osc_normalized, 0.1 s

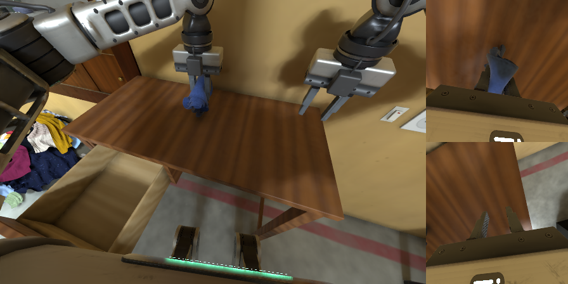R 411 -200 881, 10 -3 -99, -34 -94 0, 39. L 481 84 860, -1 0 -100, -9 -100 0, 26. Base. Camera 116 9 1096, 63 7 -77, 11 -99 0

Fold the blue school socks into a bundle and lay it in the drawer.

[0.000, 0.000, 0.000, 0.000, 0.000, 0.000, 0.30, -0.044, 0.052, -0.006, 0.013, 0.001, -0.013, 0.56, 0.000, 0.000, 0.000]
